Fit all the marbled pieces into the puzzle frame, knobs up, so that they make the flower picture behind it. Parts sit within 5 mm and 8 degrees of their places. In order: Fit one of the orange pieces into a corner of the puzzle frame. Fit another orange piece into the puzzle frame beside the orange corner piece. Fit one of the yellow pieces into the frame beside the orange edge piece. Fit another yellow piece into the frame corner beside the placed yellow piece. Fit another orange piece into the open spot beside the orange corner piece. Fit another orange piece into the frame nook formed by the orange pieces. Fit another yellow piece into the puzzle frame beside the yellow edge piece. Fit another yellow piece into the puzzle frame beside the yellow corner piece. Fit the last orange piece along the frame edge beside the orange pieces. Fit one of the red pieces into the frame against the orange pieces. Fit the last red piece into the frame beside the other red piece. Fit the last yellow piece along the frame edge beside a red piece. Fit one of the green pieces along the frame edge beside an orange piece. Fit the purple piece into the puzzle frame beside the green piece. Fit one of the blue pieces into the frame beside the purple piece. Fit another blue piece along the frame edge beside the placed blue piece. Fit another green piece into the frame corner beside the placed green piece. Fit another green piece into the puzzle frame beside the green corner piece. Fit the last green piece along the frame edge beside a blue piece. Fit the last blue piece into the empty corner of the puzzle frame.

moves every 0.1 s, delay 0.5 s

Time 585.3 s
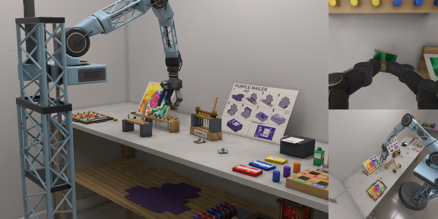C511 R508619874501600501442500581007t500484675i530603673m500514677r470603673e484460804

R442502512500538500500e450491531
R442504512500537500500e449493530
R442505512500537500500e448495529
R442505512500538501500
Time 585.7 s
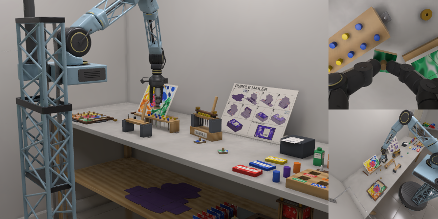C511 R483616879500600501496499600007t500484675i530596676m500514677r470596676e465450818

R442505512500538500500
R442506512500538500500
R441507512500537500500
R441508512500538500500
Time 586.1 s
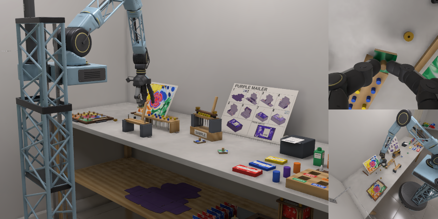C511 R459617884500600500548500588007t500484675i530595676m500514677r470595676e444446830

R442509511500538500500
R441509512500538500500
R440510512501538500500
R440511512501538500500
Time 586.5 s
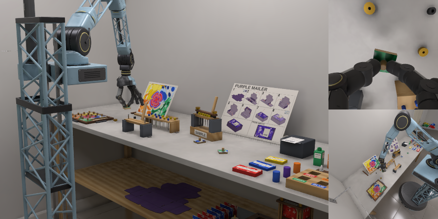C511 R435619888500600500586500550007t500484675i530595676m500514677r470595676e422445841

R445513510500535500500
R454515509500530500500
R469519507501521500500
R482524503501512500500
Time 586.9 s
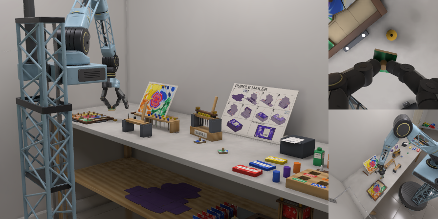C511 R412623893500600499600500499007t500484675i530595676m500514677r470595676e398448847

R493522502500505501500
R498516501500502501500
R500508499
R500502499
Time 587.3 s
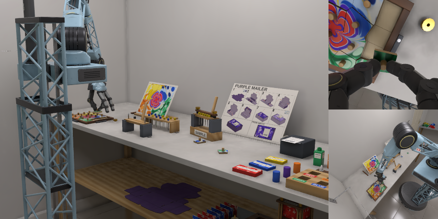C511 R390628897501600500587499451007t500484675i530595676m500514677r470595676e374454850

hold
hold
hold
hold
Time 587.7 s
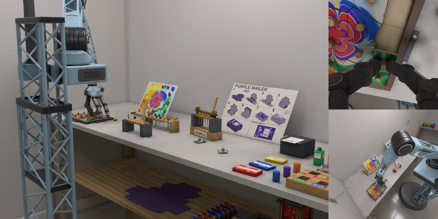C511 R385636898500600499581500441007t500484675i530595676m500514677r470595676e370461853

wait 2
R501500499500501500500
R502501499501503501500
R502502500502504502500
R502504500501503501500
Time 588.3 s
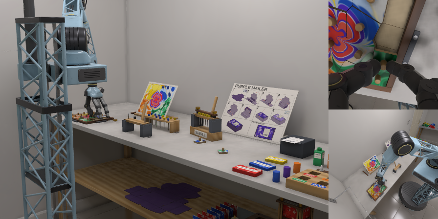C511 R385637898500600500581500441007t500484675i530595676m500514677r470595676e371462854

R501505499
R498506499
R499506499
R500505499
R500503499
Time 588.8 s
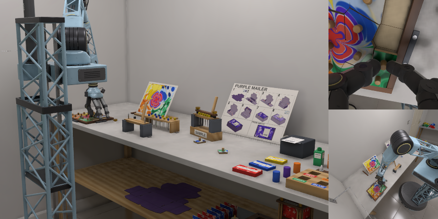C511 R385638898499600502578502438007t500484675i530595676m500514677r470595676e373462854

hold
hold
hold
R500501500t500505498m500492497
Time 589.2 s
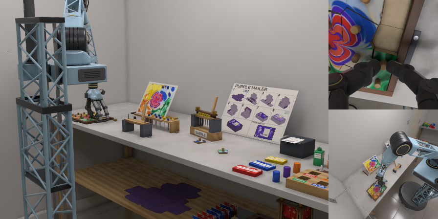C511 R385640898499600501578502438007t500484675i530595676m500514677r470595676e373463855

Rt500502499m500497499
Rt500499500m500501500
hold
R500500499t500499500m500501500
R500498499t500498500m500501500
R500493499t500497500m500503500
R501485499t500493500i500508496m500507500r500509496
R506472495t500490500i500519490m500509500r500519490
R512460489500501500500i500520488m500507501r500520488
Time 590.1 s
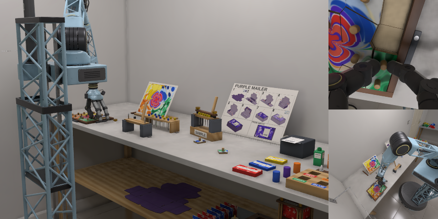C511 R385641898499600501578502438009t500483675i530595676m500516677r470595676e374464855

R522455480i500518488r500516489
R532457470500502500500t500498501i500512491m500502501r500512491
R543463461499502500500i500508494r500508493
R549467455499502500500i500504496m500501500r500505496
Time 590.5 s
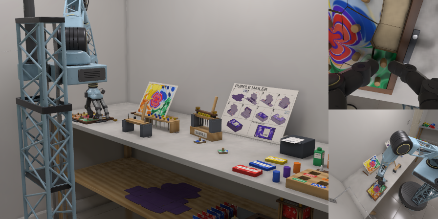C511 R385638898499600501578502438016t500480675i530597675m500519677r470597675e373462854

R552470451499503500500r500502498
R553471450499503500500i500502498r500504496
R553472451499503500500i500505496r500503497
R553474451499502500500r500504497
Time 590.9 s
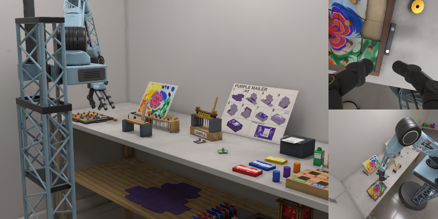C511 R393621890499600502577502436030t500472675i530620661m500526678r470619662e378446845

R553476451499502499500i500503497
R553479450499503499500r500502498
R552485451499503500500
R551491452499503500500
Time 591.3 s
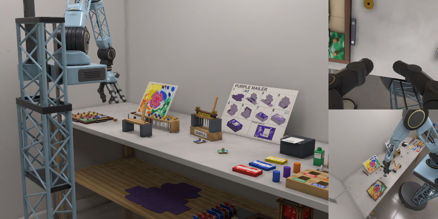C511 R411610874499600502575502434031t500471676i530620661m500526678r470622659e394431833

R552497453e534496479
R552501452499502499500e528500486
R550504453499503499500e526504492
R548504456499503500500e529505491
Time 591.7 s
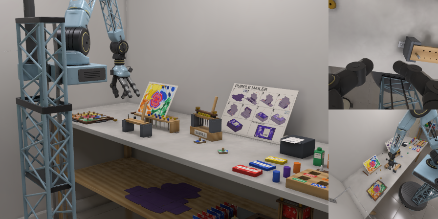C511 R432599854499600502573502432031t500472676i530625657m500526678r470625657e409421819

R546505457499503500500e535505486
R546506457e538506481
R546507457500502499500e538507479
R547507456500502499500e538508478
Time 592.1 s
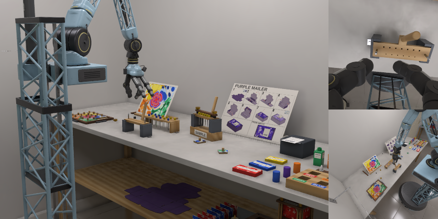C511 R453596835499600501571502429031t500472676i530625657m500526678r470625657e424418810

R547508455500503499500e539510477
R550510453499503499500e540512476
R552511451499503499500e540515475
R553512451499503500500
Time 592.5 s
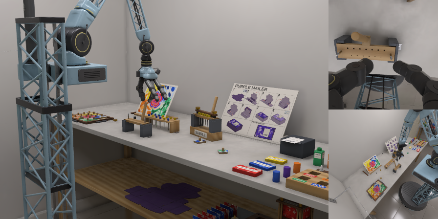C511 R475598815499600501568501426031t500472676i530625657m500526678r470625657e439420804

R552512451500503499500
R552514451500503499500
R552515450
R553516450500502499500
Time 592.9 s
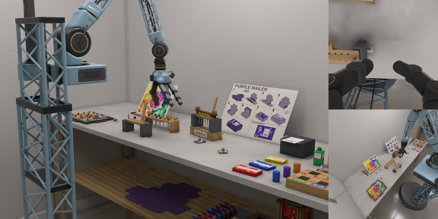C511 R495602797499600501565501424031t500472676i530625657m500526678r470625657e455424794

R552516451500503499500
R552517451499503499500
R552518451499503499500
R552519451500503499500
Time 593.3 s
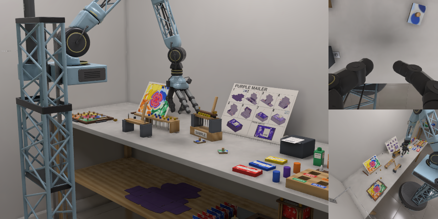C511 R516607777499600501562501422031t500472676i530625657m500526678r470625657e471431783

R551520451500503499500
R547522455
R541525463500502499500
R531529472
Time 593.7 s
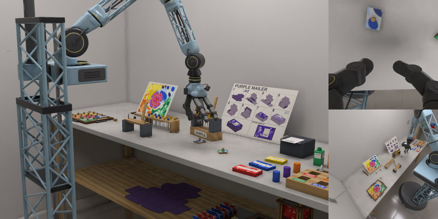C511 R537614757499600501560501420031t500472676i530625657m500526678r470625657e486442772

R521532481
R511527491
R504517498
R500507500499501499500
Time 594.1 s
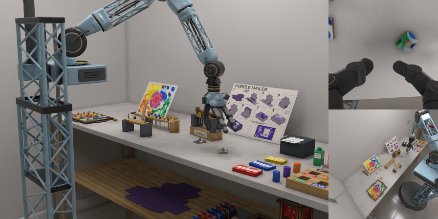C511 R558622738499600500557501418031t500472676i530625657m500526678r470625657e498457762

hold
hold
R500500501
hold
